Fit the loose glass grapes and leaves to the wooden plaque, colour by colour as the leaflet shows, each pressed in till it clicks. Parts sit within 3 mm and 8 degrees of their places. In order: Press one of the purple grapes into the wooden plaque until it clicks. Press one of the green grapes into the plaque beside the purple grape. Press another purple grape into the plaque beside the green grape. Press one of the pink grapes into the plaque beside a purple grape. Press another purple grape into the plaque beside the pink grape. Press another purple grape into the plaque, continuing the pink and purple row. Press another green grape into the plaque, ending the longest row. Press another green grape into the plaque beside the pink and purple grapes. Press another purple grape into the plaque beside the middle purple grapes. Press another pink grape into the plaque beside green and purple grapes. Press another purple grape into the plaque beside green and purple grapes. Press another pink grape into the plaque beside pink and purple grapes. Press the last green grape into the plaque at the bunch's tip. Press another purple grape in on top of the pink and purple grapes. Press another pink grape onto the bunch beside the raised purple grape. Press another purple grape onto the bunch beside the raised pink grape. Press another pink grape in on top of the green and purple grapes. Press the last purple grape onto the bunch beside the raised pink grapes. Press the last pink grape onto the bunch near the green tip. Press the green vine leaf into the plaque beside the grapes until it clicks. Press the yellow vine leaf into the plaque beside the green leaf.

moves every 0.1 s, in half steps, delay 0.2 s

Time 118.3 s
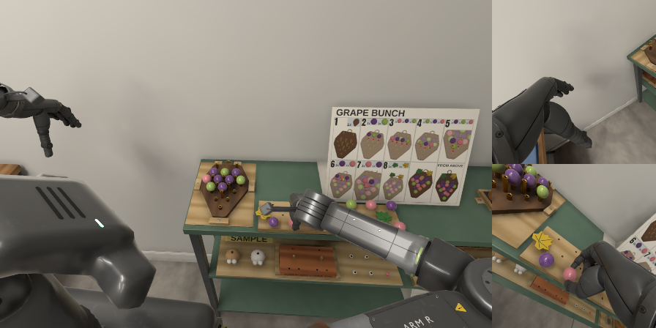C544 R534671366500600500505500600014t515527625i516568625m506544566r490541559l478540554e588607287 L383610389500600500489500401097t515512623i521394624m504394625r487393622l472396602e332573303

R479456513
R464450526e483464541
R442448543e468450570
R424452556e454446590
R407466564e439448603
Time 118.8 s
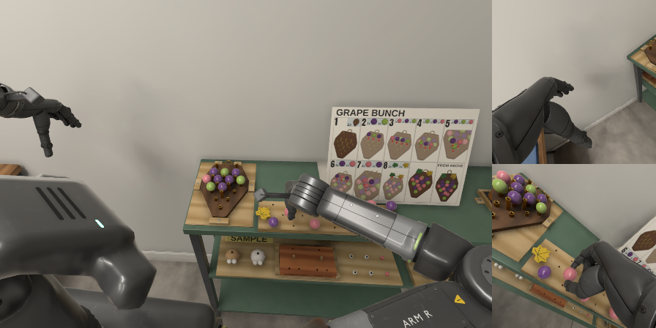C544 R529661370500600500505500600014t515527625i516568625m506544566r490541559l478540554e586603291 L383610389500600500489500401097t515512623i521394624m504394625r487393622l472396602e332573303

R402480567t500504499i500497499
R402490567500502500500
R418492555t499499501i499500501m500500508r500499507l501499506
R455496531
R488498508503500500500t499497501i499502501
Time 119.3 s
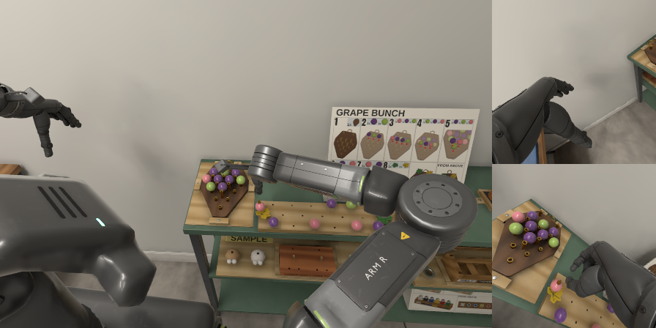C544 R506655386500600499505501600003t516534623i516561624m506544566r490541559l478540554e571592314 L382611389500600500489500401097t515512623i521394624m504394625r487393622l472396602e332574303

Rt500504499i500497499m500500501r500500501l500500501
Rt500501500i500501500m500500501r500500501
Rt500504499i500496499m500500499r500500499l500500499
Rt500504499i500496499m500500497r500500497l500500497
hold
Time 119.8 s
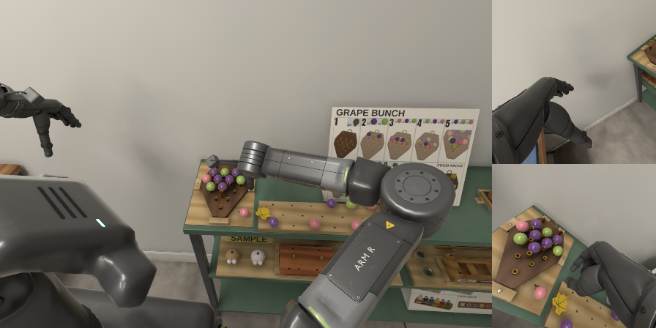C544 R503655388500600500506500600004t515534624i516562625m506543574r490540566l479539559e567591320 L382610389500600500489500401097t515512623i521394624m504394625r487393622l472396602e332574303

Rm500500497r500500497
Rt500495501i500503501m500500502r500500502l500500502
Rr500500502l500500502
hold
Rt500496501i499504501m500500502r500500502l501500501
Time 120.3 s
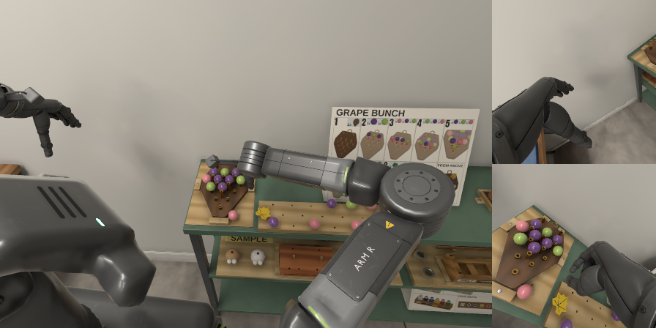C544 R503655388500600500506500600001t515535623i516559624m506543572r490540564l478539558e567591320 L382611389500600500489500401097t515512623i521394624m504394625r487393622l472396602e332574303

R500496497t500491501i499509501
R499492496t500489500i499511500
R496492493t500491500
R494494490
R491498484
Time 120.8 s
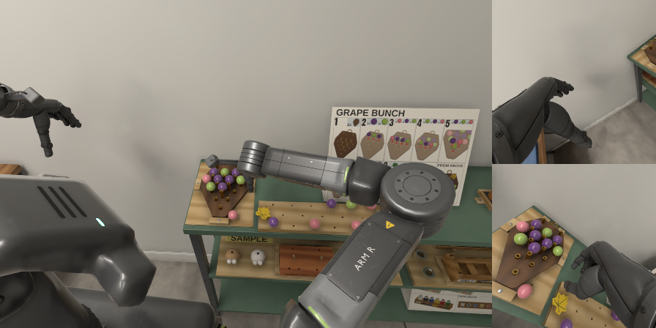C544 R503655388500600500506500600018t515524624i515570625m506543574r490540566l479539559e567591320 L382611389500600500489500401097t515512623i521394624m504394625r487393622l472396602e332574303

R489498481
R485498476502498499500
R483498475504494499500
R482498470506488498500
R481498469509482495500
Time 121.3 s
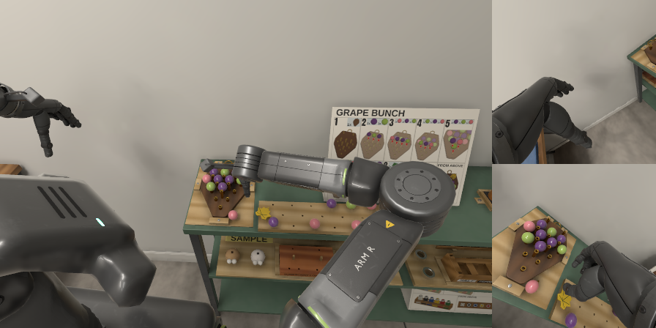C544 R500655384501600501505499600022t515521624i515572625m506543574r490540566l479539559e566590320 L382611389500600500489500401097t515512623i521394624m504394625r487393622l472396602e332574303

R478498466512478492500
R478498466513474494500
R478500466515472493500e508498491
R478504466518470493500e508500491
R478508466518468493500
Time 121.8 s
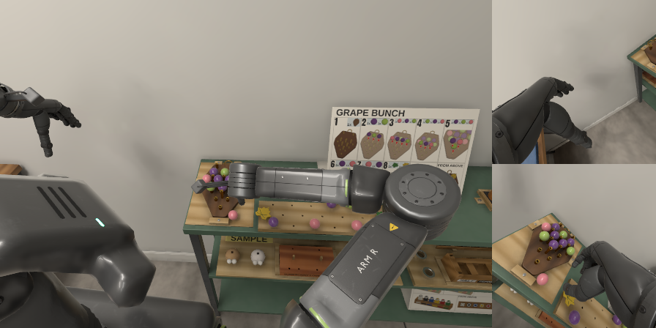C544 R495654377504599510487490599022t515521624i515572625m506543574r490540566l479539559e567591319 L382611389500600500489500401097t515512623i521394624m504394625r487393622l472396602e332574303

R481512466516466491500
R484516469518466490500
R485522473519466491500
R490528479519466491500
R495532485519464491500
